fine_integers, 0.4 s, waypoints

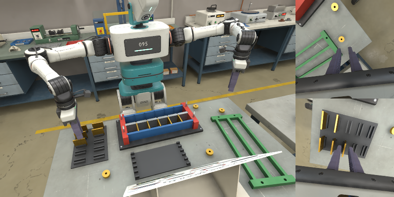R 451 -381 909, 0 0 -100, 100 9 0, 23. L 409 410 983, 0 0 -100, -84 55 0, 23. Base. Camera 1024 -175 1464, -79 17 -59, 24 97 -4
45118,-38131,90939,-21201,-23120,28,2332,40860,40995,98338,-14923,27640,35,2332,0,0,0

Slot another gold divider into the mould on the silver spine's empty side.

45102,-39483,90238,-22097,-22297,34,2332,40878,41025,98316,-14922,27641,44,2332,-3,-1,0
